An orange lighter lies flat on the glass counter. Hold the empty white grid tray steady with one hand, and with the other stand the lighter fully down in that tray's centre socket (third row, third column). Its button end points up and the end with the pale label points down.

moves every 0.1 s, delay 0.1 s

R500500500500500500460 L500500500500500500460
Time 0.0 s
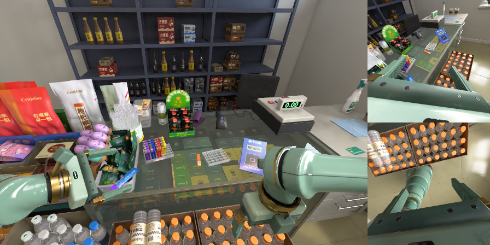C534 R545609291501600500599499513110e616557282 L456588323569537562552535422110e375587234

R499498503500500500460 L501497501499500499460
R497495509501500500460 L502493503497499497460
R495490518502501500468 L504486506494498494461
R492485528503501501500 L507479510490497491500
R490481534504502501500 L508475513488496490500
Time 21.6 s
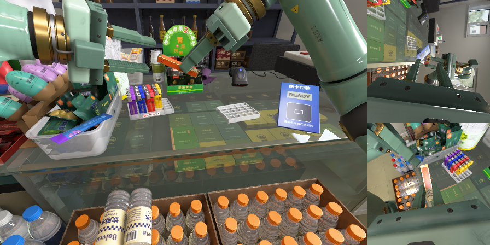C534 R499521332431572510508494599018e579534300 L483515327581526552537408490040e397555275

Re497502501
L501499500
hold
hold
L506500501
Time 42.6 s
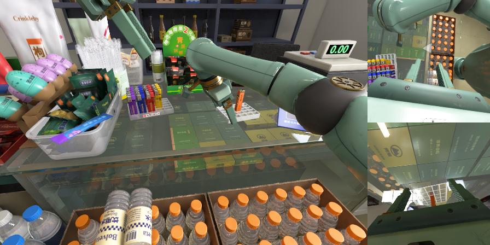C534 R537570365546588513473501596097e557529302 L483514326552585499501498400040e419505276

R500490499
R499483497
R497477494
R494474487
R492474480e506474493
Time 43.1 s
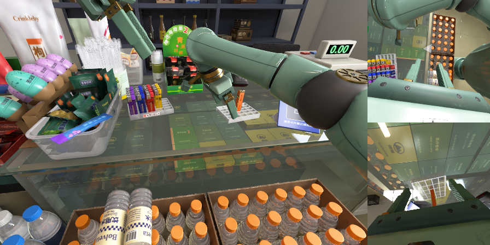C534 R536563364546588513473500596097e556525301 L483514326552585499501498400040e419505276

R491475475e508469490
R491477473e507470489
R493483478e504476491
R496490485e502485493
R498496493e500493497
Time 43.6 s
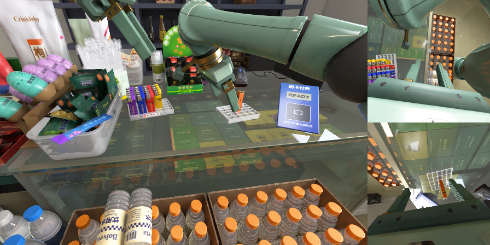C534 R531551353546588514472500596097e559511297 L483514327552585499501498400040e419505277

R500498498
hold
hold
hold
L500500500
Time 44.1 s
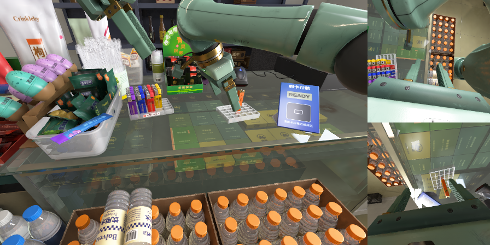C534 R531550350546588513473500596097e560509296 L483514326552585499501498400040e420505277

hold
hold
hold
hold
hold
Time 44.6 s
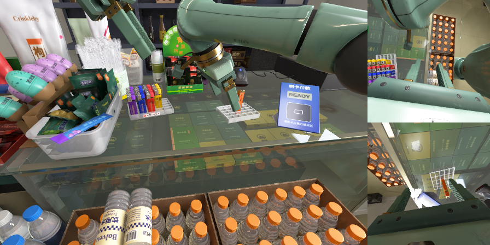C534 R531550350546588513473500596097e560509296 L483514326552585499501498400040e420505277

hold
hold
hold
hold
hold
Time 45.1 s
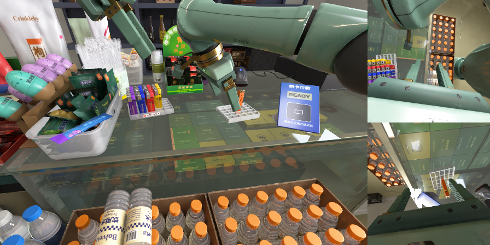C534 R531550350546588513473500596097e560509296 L483514326552585499501498400040e420505277

done
